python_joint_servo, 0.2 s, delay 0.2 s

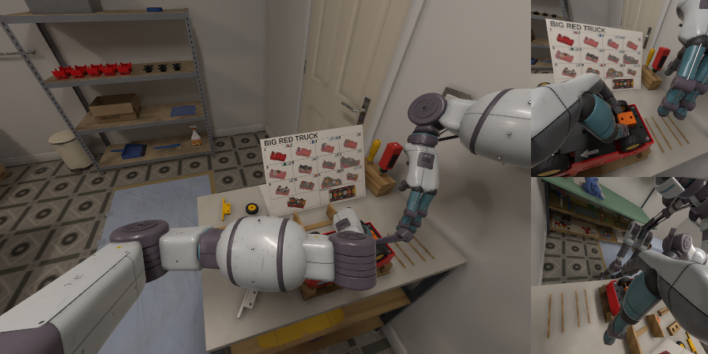R joints 118 59 -106 91 122 -102 -128, 607 -387 206, 0 1 -100, -93 36 0, 119, tips 18 -19 150, 31 140 150, 6 144 153. L joints 77 13 -86 118 7 -87 126, 550 -269 136, 18 -61 -77, -96 -28 0, 15, tips 22 -32 153, 23 -81 155, 9 -55 82. Torso joints 489. Base. Camera 195 1 662, 76 2 -66, 2 -100 0
right.servo_j([2.053, 1.027, -1.855, 1.583, 2.132, -1.773, -2.229])
right.gripper.move(0.119)
right.move_thumb(0.018, -0.019, 0.150)
right.move_index(0.031, 0.140, 0.150)
right.move_middle(0.006, 0.144, 0.153)
left.servo_j([1.336, 0.223, -1.497, 2.063, 0.127, -1.525, 2.206])
left.gripper.move(0.015)
left.move_thumb(0.022, -0.032, 0.153)
left.move_index(0.023, -0.081, 0.155)
left.move_middle(0.009, -0.055, 0.082)
torso.move(0.489)
base.move(0.000, 0.000, 0.000)

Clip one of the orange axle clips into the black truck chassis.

right.move_index(0.031, 0.141, 0.149)
right.move_middle(0.006, 0.143, 0.153)
left.servo_j([1.332, 0.224, -1.499, 2.060, 0.123, -1.522, 2.206])
left.gripper.move(0.000)
left.move_thumb(0.022, -0.037, 0.152)
left.move_index(0.023, -0.076, 0.154)
